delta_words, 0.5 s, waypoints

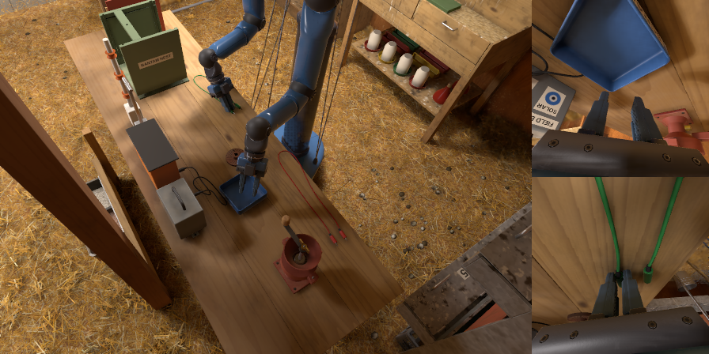R -112 1084 1062, 36 87 -35, 69 0 72, 12. L -18 1007 604, -13 87 -48, 97 0 -25, 36. Base. Camera 1102, 3 84 55, 100 -4 0

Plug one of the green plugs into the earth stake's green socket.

R left 2 up 24 near 1 cw 1 close 12 L right 0 B500500500
